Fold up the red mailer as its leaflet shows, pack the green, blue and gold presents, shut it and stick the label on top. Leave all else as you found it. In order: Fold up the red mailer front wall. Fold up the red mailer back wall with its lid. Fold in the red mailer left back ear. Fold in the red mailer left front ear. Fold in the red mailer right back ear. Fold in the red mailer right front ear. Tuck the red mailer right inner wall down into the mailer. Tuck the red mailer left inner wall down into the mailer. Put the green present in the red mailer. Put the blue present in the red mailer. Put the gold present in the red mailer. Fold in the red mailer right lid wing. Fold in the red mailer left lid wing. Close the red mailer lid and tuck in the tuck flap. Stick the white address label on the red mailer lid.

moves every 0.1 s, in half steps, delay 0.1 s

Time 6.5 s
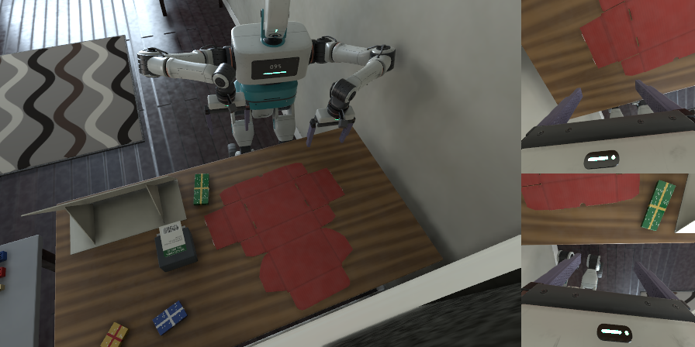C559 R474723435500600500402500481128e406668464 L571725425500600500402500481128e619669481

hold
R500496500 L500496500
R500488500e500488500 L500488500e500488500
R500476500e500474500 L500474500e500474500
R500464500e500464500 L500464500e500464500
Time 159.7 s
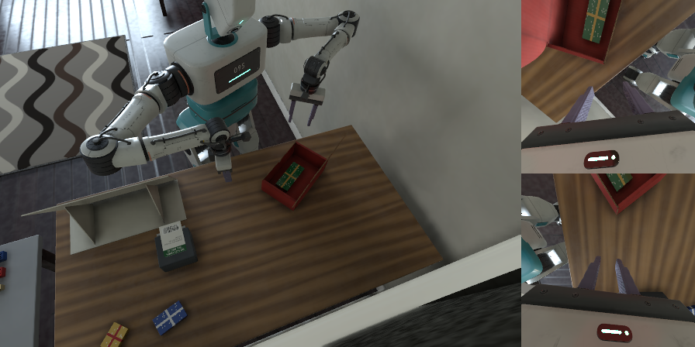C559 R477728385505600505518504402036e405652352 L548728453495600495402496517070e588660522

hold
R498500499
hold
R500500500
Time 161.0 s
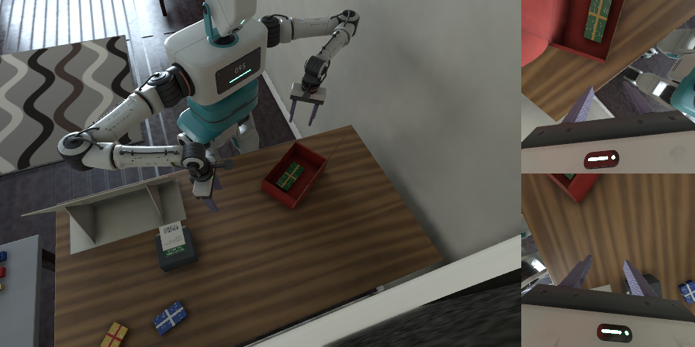C559 R466729358514599499493500400076e383660360 L548728453495600495402496517070e588660522

R462504407493526492540
R462504407495526493540
R462506407495526493528
R459506408493528492500
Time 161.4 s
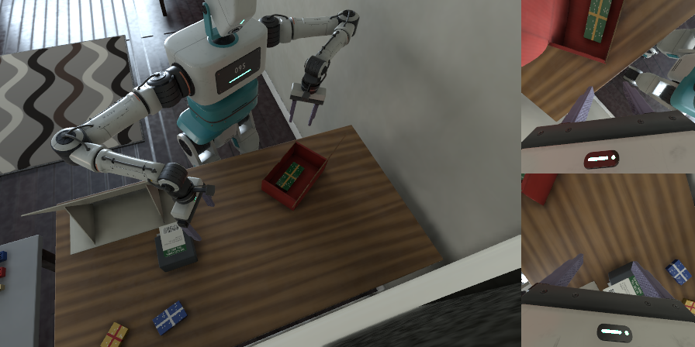C559 R458730337519598493473498404125e375663367 L548728453495600495402496517070e588660522

R459504408493528492500
R461504409493526492500
R462504407493526492500
R462504407493526492500
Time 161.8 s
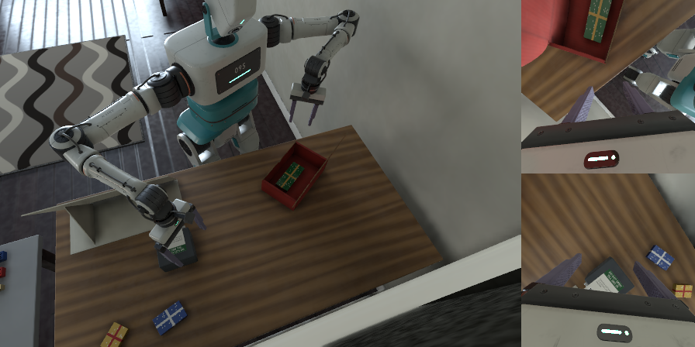C559 R450731317523596485454497411125e372664369 L548728453495600495402496517070e588660522

R462504407493526492500
R462504407495526491500
R461504409496526492500
R462506407495526493500
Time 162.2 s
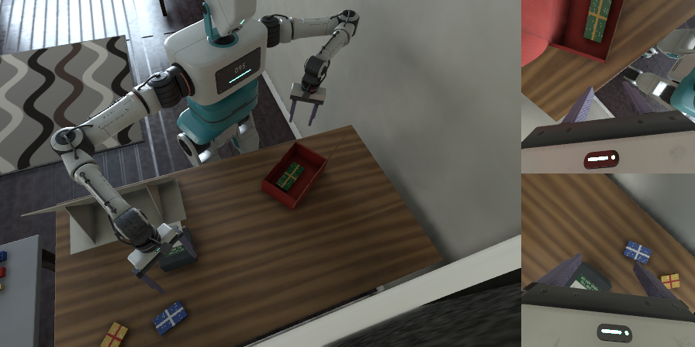C559 R442732296526594478437499422125e374664368 L548728453495600495402496517070e588660522

R463510409493526492500
R468524415495524493500e530490475 Le499500502
R478534428495520496500e535490472 Le499500502
R491524457
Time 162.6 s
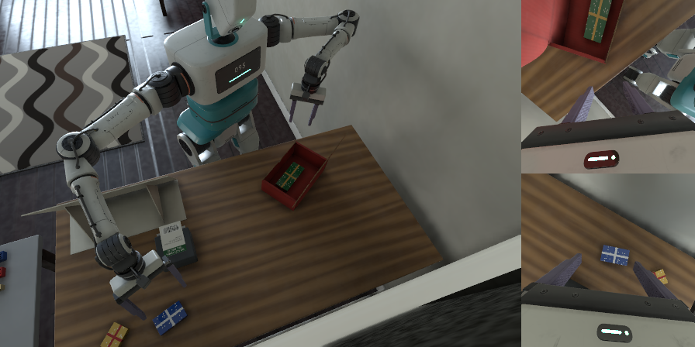C559 R434736277526592470424501435125e380663362 L548728453495600495402496517070e588660522

R496510486
hold
R499500502498502499500
hold
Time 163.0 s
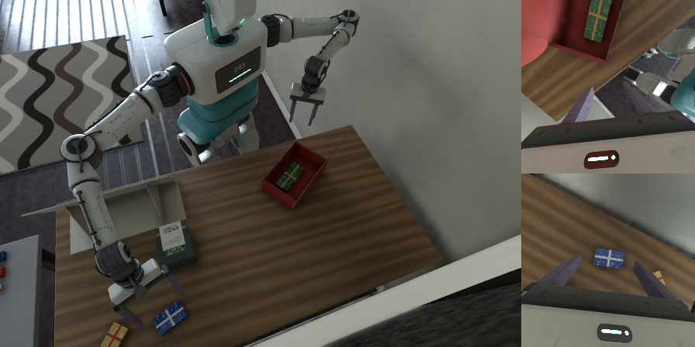C559 R434738273525591468422500437125e384662360 L548728453495600495402496517070e588659522

R502500501500500500500
R503504500
R501534493
R499566489500502500500
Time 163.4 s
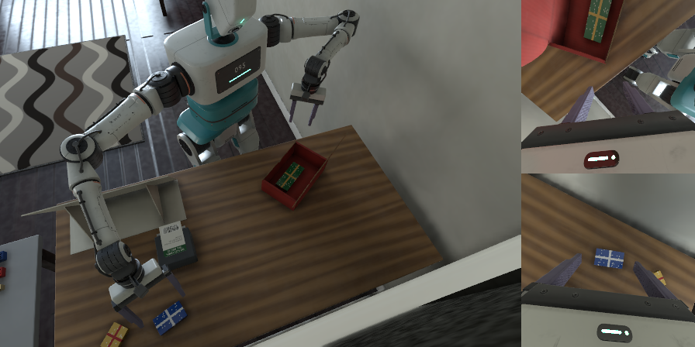C559 R434739273526591468422500438125e383662360 L548728453495600495402496517070e588659522

R500580487500504500500
R504576485500504500477
R507564485
R507548488e534514481
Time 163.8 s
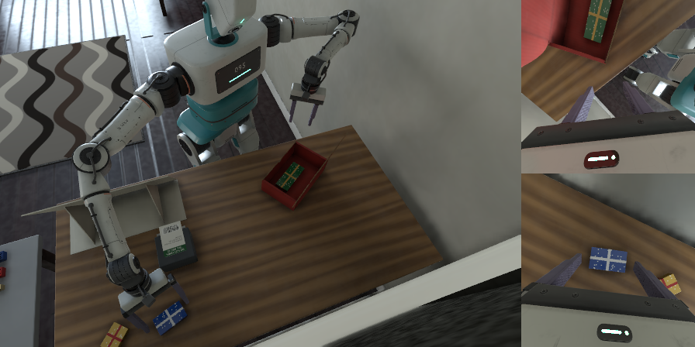C559 R434756270525591468420500439125e390666356 L548728453495600495402496517070e588659522

R505526494e519502492
hold
R499500502
hold
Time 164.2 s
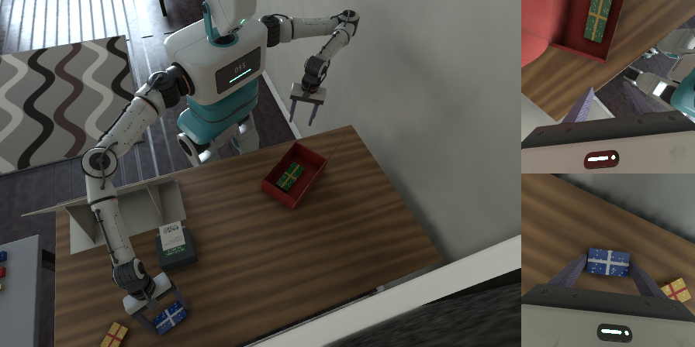C559 R435761269525591468420500440102e395667354 L548728453495600495402496517070e588660522

hold
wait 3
R500498500
hold
R499500502
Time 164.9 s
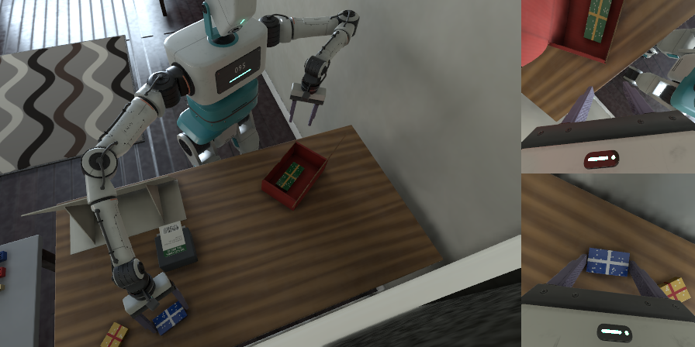C559 R435761269525591468420500439102e394667354 L548728453495600495402496517070e588660522

hold
hold
R500500500500500500497
hold
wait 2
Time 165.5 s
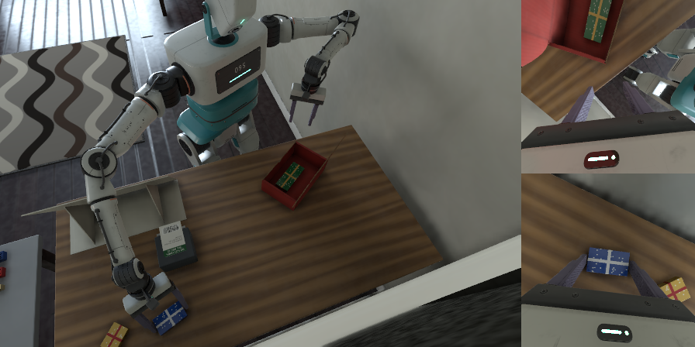C559 R435761269525591468420500439102e394667354 L548728453495600495402496517070e588660522

R500500500500500500497
hold
R500500500500500500497
hold
hold
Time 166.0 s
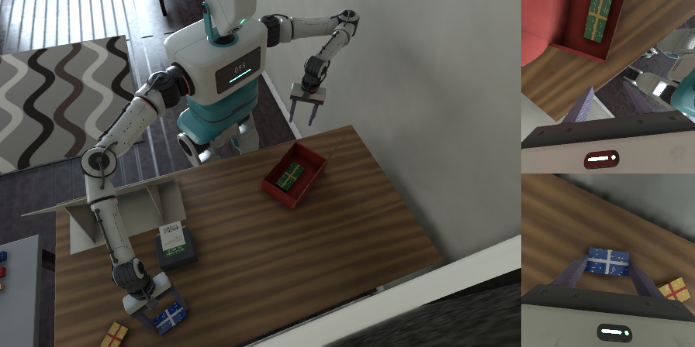C559 R435761269525591468420500439094e394667354 L548728453495600495402496517070e588660522

R500500500500500500497
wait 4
R500496500
R497484503
R494464508
R489440514
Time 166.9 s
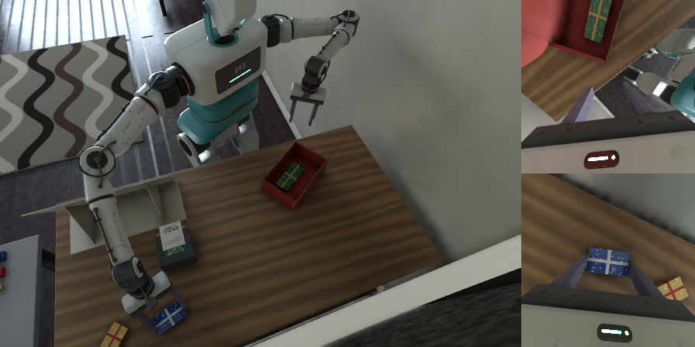C559 R434758270524591468420500439094e393667355 L548728453495600495402496517070e588660522

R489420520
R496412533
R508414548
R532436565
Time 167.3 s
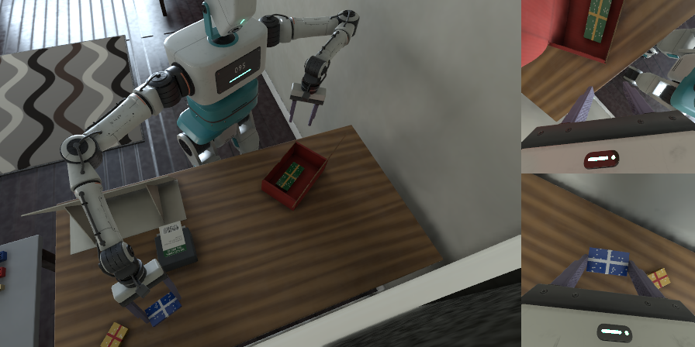C559 R433741275525591467420500440094e383663361 L548728453495600495402496517070e588660522

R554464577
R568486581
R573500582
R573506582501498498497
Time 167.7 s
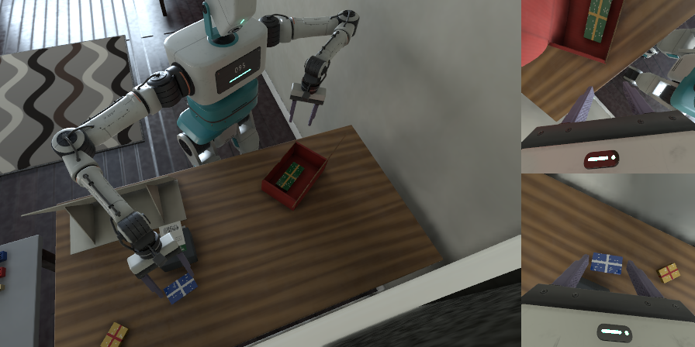C559 R445734292524591467420499440092e375664366 L548728453495600495402496517070e588660522

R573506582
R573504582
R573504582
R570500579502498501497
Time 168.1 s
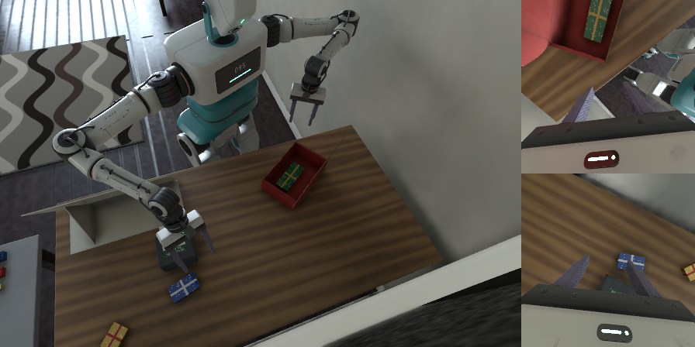C559 R460735311525591467421500439089e376663366 L548728453495600495402496517070e588660522

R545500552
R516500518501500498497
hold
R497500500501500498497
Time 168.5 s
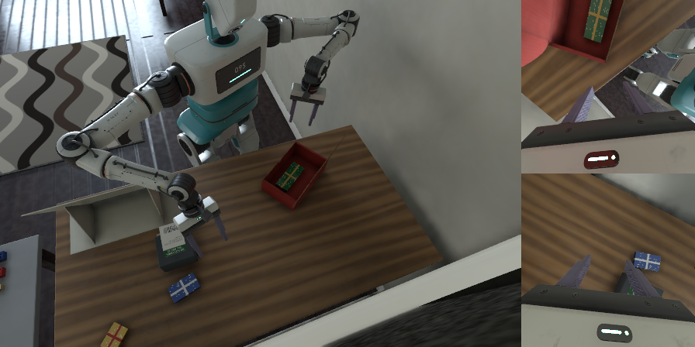C559 R468735320525591467421500439083e380663363 L548728453495600495402496517070e588660522

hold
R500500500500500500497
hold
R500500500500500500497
